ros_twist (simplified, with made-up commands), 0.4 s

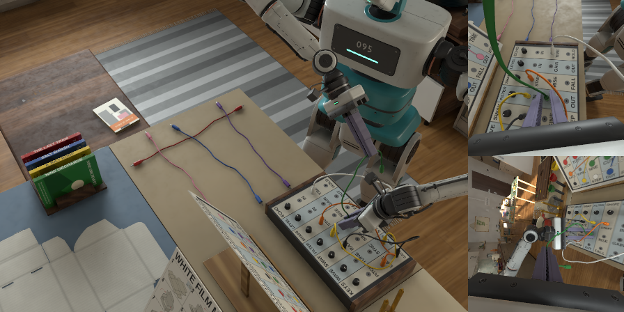R 388 171 328, 26 78 -57, -18 -55 -82, 2. L 443 178 78, -3 -50 -86, -100 7 -1, 19. Base. Camera 1320 452 1325, -53 -41 -75, -62 79 0

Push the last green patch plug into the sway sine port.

right_twist: {linear: {x: 0.000, y: 0.000, z: 0.000}, angular: {x: 0.00, y: 0.00, z: 0.00}}
right_gripper: {position: 0.000}
left_twist: {linear: {x: 0.001, y: 0.015, z: 0.072}, angular: {x: 0.00, y: 0.00, z: 0.00}}
left_gripper: {position: 0.019}
cmd_vel: {linear: {x: 0.000, y: 0.000}, angular: {z: 0.000}}
